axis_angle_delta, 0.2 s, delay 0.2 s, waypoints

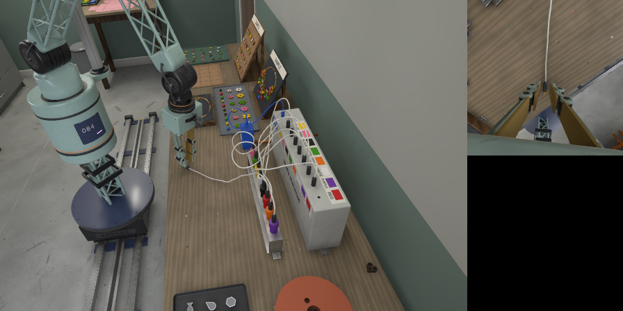R 692 90 55, -9 -5 -99, 1 -100 5, 26. Camera 1434 -450 844, -51 55 -66, 77 63 -7

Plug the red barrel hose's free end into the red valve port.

position: -0.3 -0.2 -2.3; rotation: -0.44 -0.50 -0.75 0.2
